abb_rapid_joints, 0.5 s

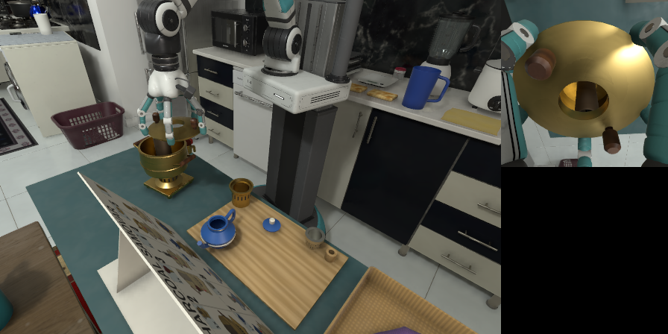R joints -18 22 104 1 54 65, 554 168 1019, 0 1 -100, 69 -73 -1, 135, tips 0 -78 147, 73 -24 146, 44 60 147, -44 60 147, -72 -23 147. Torso joints 699. Base. Camera 756 805 1341, -48 -67 -57, -83 56 3
MoveAbsJ [-18.5,22.1,103.9,0.6,53.6,64.6], vmax, fine, tool0;
g_MoveTo 135.5;
Set_thumb [0.0,-77.9,147.4];
Set_index [72.9,-23.8,146.3];
Set_middle [44.2,60.2,146.6];
Set_ring [-43.7,60.4,146.9];
Set_little [-72.5,-23.3,146.7];
Set_torso [698.8];
Set_base [0.0,0.0,0.0];

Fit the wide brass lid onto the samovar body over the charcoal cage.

MoveAbsJ [-8.6,23.5,105.7,-0.1,50.6,69.8], vmax, fine, tool0;
g_MoveTo 120.5;
Set_thumb [0.0,-59.5,148.9];
Set_index [42.0,-14.8,146.4];
Set_middle [26.7,35.6,146.6];
Set_ring [-27.7,37.4,146.9];
Set_little [-42.5,-14.3,146.7];
Set_base [0.1,0.3,0.0];
